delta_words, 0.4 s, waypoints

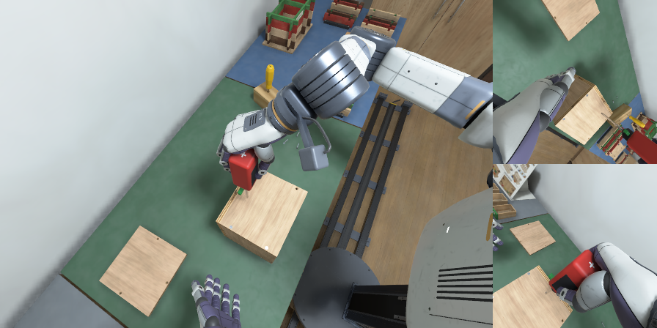R -14 403 207, -3 100 -8, -100 -2 9, 33, tips 27 24 124, 19 75 126, 3 69 125, -12 65 122, -28 67 110. L -46 484 32, 31 15 94, 42 -91 1, 28, tips 55 -104 75, 27 -141 101, 5 -153 102, -18 -144 98, -40 -123 85. Base. Camera 773, -3 88 47, 100 3 0

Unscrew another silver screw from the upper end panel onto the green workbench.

R left 45 down 6 near 59 tipaway 0 close 15t497538484i501473492m502489496r500501500l500500500 L right 0 tipaway 0 close 1t500500500i500497496m500500500 B500500500
